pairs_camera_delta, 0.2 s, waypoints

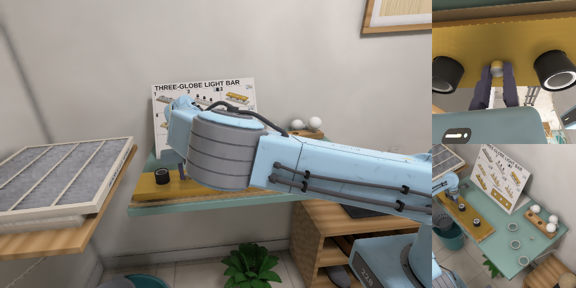R -80 92 692, 5 90 43, 97 -14 18, 18. Camera 432, -6 -90 -43

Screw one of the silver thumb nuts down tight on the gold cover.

position x=+0 y=+0 z=+1 rotation rx=+0.1 ry=-0.3 rz=-0.2 grip=-18
